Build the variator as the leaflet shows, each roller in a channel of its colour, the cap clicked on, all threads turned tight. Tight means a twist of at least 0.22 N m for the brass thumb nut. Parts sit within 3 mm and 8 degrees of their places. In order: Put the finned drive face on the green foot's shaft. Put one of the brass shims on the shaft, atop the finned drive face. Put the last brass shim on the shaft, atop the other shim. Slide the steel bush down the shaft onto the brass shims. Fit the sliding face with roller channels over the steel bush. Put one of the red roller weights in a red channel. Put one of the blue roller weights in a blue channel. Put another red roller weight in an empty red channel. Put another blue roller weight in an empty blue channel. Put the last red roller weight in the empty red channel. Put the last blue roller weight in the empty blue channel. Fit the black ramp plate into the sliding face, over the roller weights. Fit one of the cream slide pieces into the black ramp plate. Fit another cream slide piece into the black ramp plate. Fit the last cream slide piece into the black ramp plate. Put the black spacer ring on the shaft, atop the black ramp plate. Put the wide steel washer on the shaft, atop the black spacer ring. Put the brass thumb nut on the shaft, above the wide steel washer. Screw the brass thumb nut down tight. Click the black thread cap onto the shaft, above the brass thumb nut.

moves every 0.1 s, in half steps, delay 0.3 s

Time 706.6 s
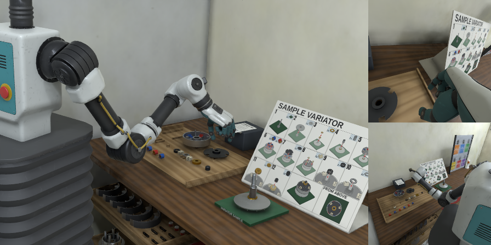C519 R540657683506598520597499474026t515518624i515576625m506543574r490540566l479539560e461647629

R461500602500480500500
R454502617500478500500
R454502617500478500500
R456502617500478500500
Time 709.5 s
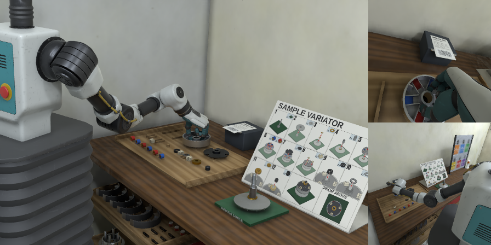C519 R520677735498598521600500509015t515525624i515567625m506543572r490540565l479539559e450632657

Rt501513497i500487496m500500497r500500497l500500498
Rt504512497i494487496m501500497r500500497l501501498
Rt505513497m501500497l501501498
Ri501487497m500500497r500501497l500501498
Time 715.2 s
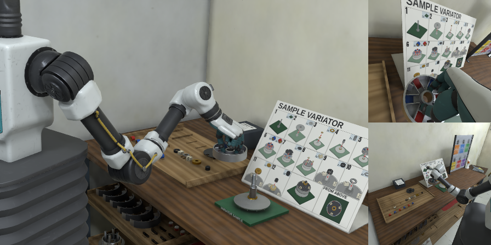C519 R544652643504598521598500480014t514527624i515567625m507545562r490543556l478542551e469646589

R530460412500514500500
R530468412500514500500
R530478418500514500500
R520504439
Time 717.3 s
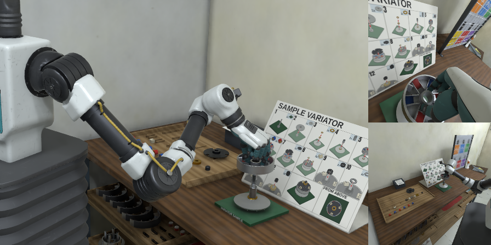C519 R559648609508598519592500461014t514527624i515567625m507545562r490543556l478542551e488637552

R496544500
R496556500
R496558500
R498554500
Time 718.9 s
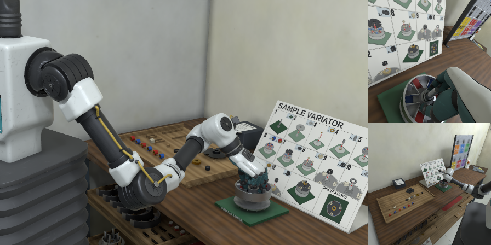C519 R559669609508598518592500460017t515525625i514569626m507545562r490543556l478542551e479645553

Rt500497500i500502500r500498506l500498505
Rm500500506r500499504l500499503
Rm499500505l500500502
Rm499499505r500500502l501500502
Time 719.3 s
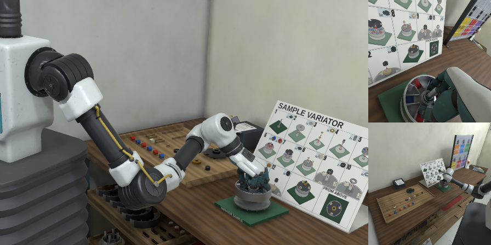C519 R559669609508598518592500460026t515519625i514575626m507544566r490541557l478540552e479645553

Rt500501500
Rr500500502
Rr500500502l500500502
Rr500500502
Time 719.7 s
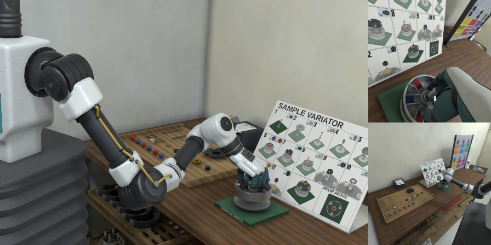C519 R559669609508598518592500460025t515519625i515575626m506544572r490540562l478539556e479645553

Rr500500502l500500502
R498492500
R498472500
R498444502
R493414508498498500500
R485402517496494500500t500506500i500493500
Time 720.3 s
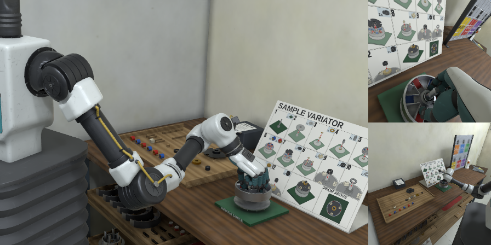C519 R559669609508598518592500460024t515519625i515575626m506543574r490540566l479539559e479645553

R469428538492486497500
R456468557490480495500t500505500
R443508578486472493500t500504499i501495499
R434528588485468491500t500501500i500498500
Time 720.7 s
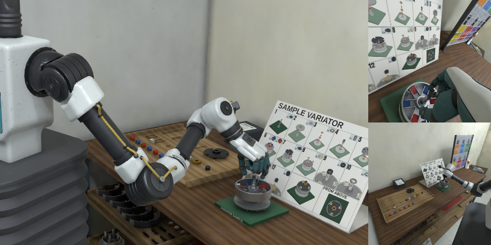C519 R558655610508598517592499461022t515521625i515574626m506543574r490540566l479539560e483642555

R430540594485466489500
R430540592485468489500
R430542590487468489500
R432538586489468487500
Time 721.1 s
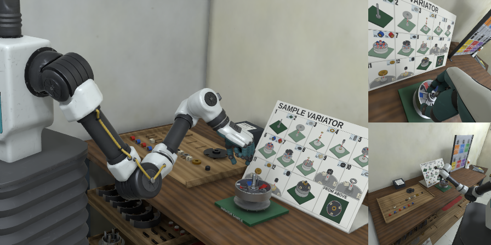C519 R548654623510599511597492478013t515527624i515567625m506543574r490540566l479539560e473648572

R443532570491472489500
R456522553493480491500
R476512528496490496500
R489504511500496498500
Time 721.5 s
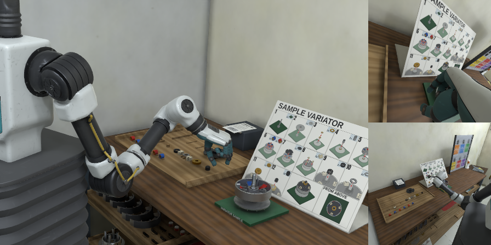C519 R535662641516599504599484501014t515526625i515567626m506543574r490540566l479539560e453653586

hold
hold
hold
B500500503
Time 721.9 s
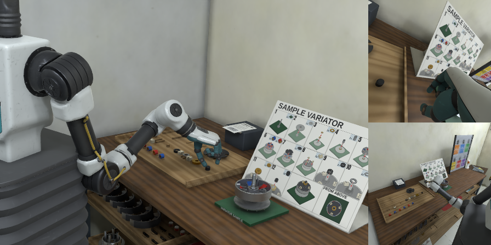C519 R529666648520598502597480511014t515526625i515567626m506543574r490540566l479539560e445654590

B500500514
B500500528
R498496500 B500500542
B500500555
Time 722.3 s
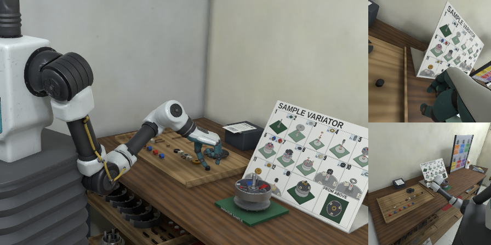C519 R529666648520598503597480511014t515526625i515567626m506543574r490540566l479539560e445654590

B500500565
B500500570
B500500572
B500500573
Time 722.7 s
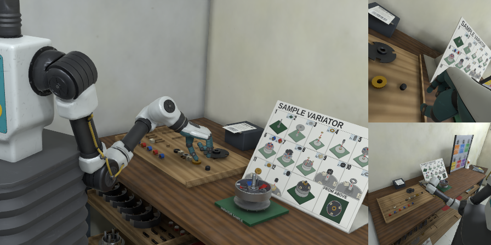C519 R518665667519598505595480525014t515526625i515567626m506543574r490540566l479539560e443654599

B500500568
B500500560
B500500550
B500500537
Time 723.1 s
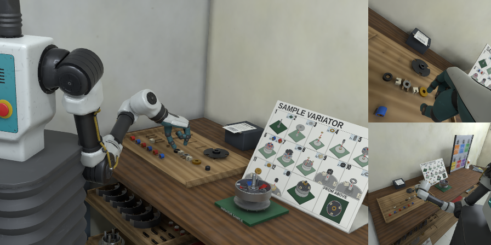C519 R501665689518598509588480542014t515526625i515567626m506543574r490540566l479539560e440654607

B500500523
hold
hold
hold
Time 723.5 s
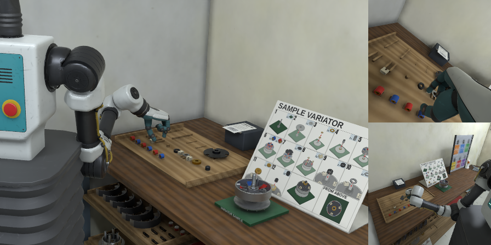C519 R483665705516598511581480555014t515526625i515567626m506543574r490540566l479539560e436654614

hold
hold
R496512496
R496526494
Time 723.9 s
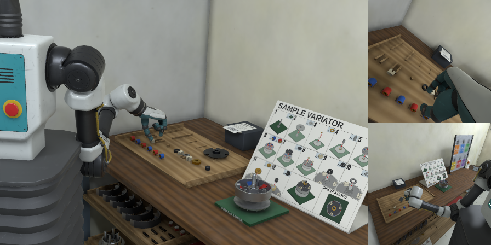C519 R481665706516598512580480556014t515526625i515567626m506543574r490540566l479539560e436654615

R496524494
hold
hold
hold
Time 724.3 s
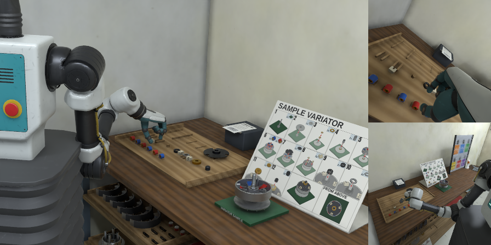C519 R481669705516598511580480556014t515526625i515567626m506543574r490540566l479539560e436654613

R496514498
R496532500
R498546500
R498542500t500506500i500493500
R498530498
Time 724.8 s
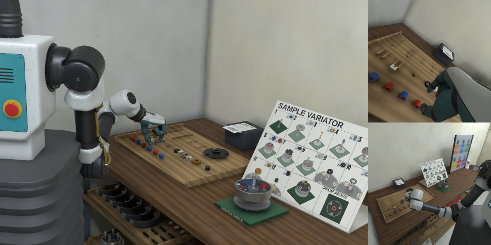C519 R481672705516598512580480556014t515526625i515567626m506543574r490540566l479539560e436655612

R498516498t500505500i501492500
Rt500505500i501492500
Rt500505500i501493500
Rt500501499i501495498
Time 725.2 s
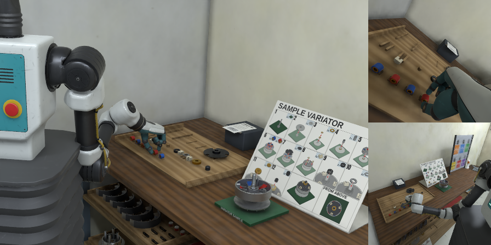C519 R481680705516598512580480556005t515531625i515561626m506543574r490540566l479539560e436656610

Rt500505498i501492497m500500499r500500499l500500499
Rt501510496i502488495m501500497r500500497l501500497
Rt501514496
Ri502489496m500500497r500500497l501501497
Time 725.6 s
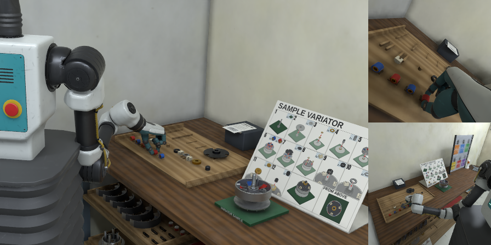C519 R481680705516598512580480556004t515532625i516557626m506543574r490540566l479539560e436656610

Rm500500497r500500497l501500498
Rm500500497l500500498
Rt502512497m500500497r500500497l500500498
hold
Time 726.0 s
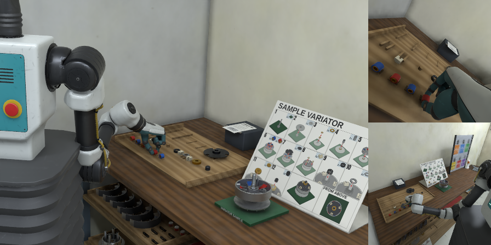C519 R481680705516598512580480556002t515533624i516556626m506544570r490540562l479540556e436656610

Rm500500497r500501497l500501498
hold
Rm500500497l500501498
Rm500501498r499501499
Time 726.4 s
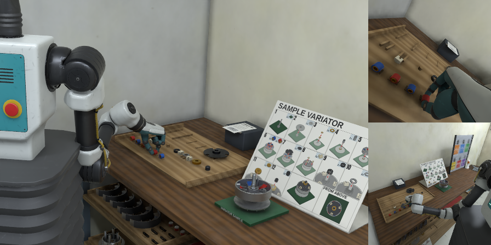C519 R481680705516598512580480556002t515533625i516556626m506544567r490540559l479540553e436656610

R500486498
R502466498500496500500
R514450493500484500500m500501499r500501499l500501499
R533448486498466502500
R550452477496450504500
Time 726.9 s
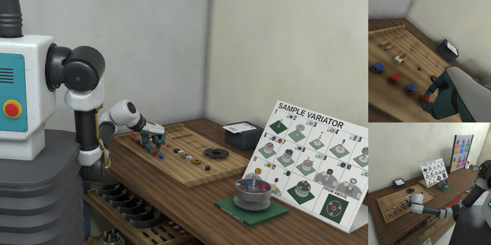C519 R481679705516598512580480557003t515533625i516556626m506545564r490542557l478541552e436656610

R558454474496440504500
R560454474494436504500
R558456476494436504500
R556458478494436504500
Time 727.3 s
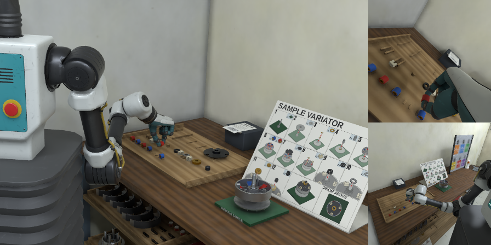C519 R490668702510599514560483578003t515533625i517556626m506546563r490542556l478542551e454656604

R556460476494436502500
R550462477494444502500
R539468483496456502500
R527476490498472504500
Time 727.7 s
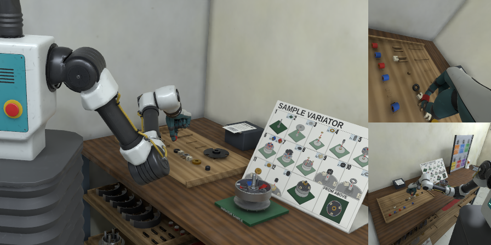C519 R502661698504599512521488597003t515533625i517556626m506546563r490542556l478542551e489642592

R512488495500486502500
hold
hold
hold
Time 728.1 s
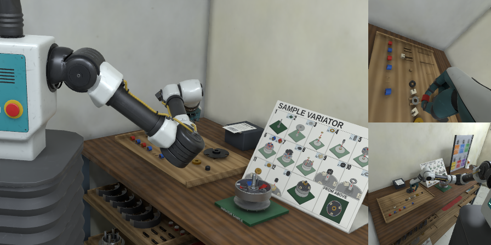C519 R508657695500599510499490599003t515533625i517556626m506546563r490542556l478542551e503628588

R500496500
Rt502513496r500501500
B500500497
B500500487
B500500472
